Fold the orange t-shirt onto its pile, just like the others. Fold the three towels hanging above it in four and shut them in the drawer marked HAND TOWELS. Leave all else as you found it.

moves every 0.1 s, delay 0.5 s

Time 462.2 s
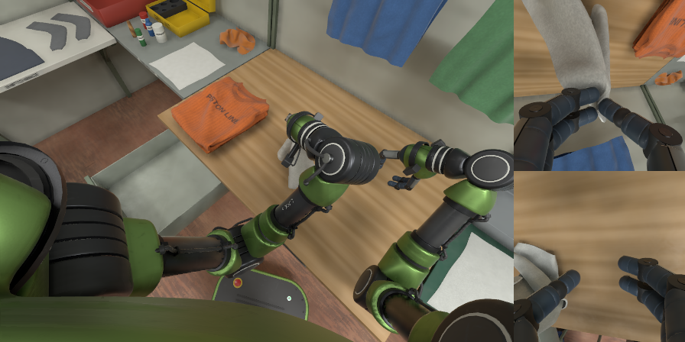C561 R595644324489596525566526429039t500471645i512527646m488528647e575654248 L531614340514573567420469551000t500508643i512492645m488492645e490648271 E515560

hold
hold
hold
hold
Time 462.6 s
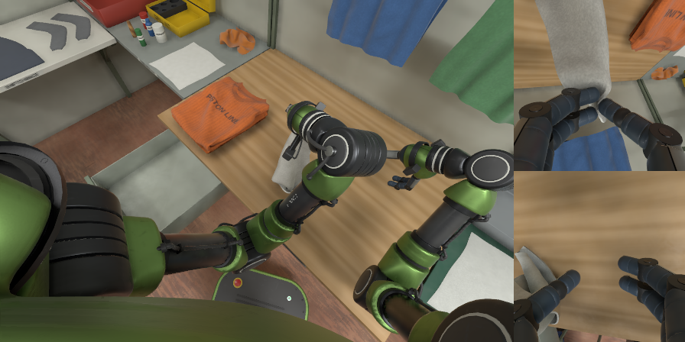C561 R594644324489596525566526429039t500471645i512527646m488528647e575654248 L531607341515571569419469549000t500508643i512492645m488492645e494646273 E515560

hold
hold
hold
hold
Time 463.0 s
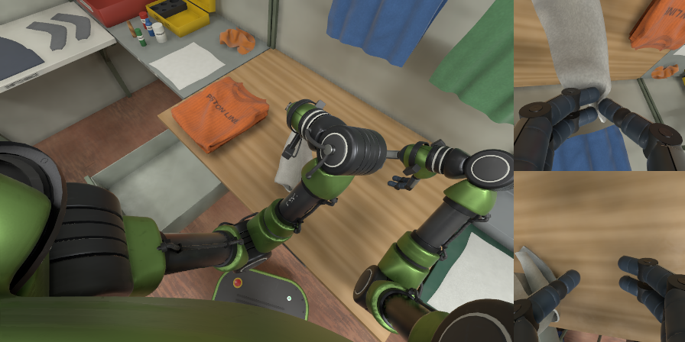C561 R594644324489596525566526429039t500471645i512527646m488528647e575654248 L531607341516570569419469550000t500508643i512492645m488492645e495645274 E515560

hold
hold
hold
hold
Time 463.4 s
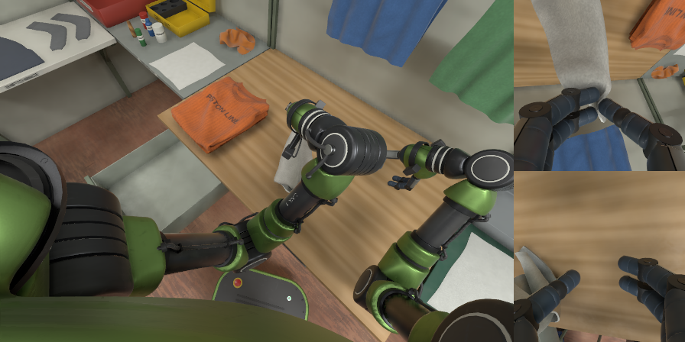C561 R594644324489596525566526429039t500471645i512527646m488528647e575654248 L531607341516570569419469550000t500508643i512492645m488492645e495645274 E515560

hold
hold
hold
hold
